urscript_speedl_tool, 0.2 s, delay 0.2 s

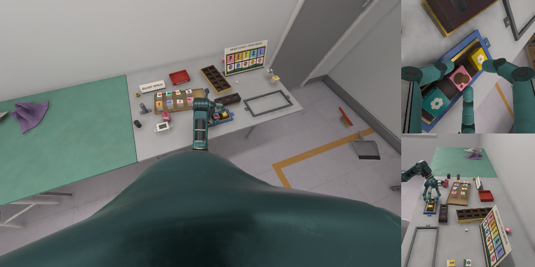R 97 631 444, 60 77 21, 64 -32 -70, 49, tips 0 -33 153, 29 17 153, -28 16 152. Base. Camera 678, 0 89 45, 100 0 0

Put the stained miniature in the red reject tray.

speedl(in_tool([0.000, 0.000, 0.000, 0.00, 0.00, 0.00]), a=5)
rq_move(205)
set_thumb([0.000, -0.002, -0.009])
set_index([-0.009, -0.007, -0.013])
set_middle([0.007, -0.003, -0.013])
set_base([0.000, 0.000, 0.00])
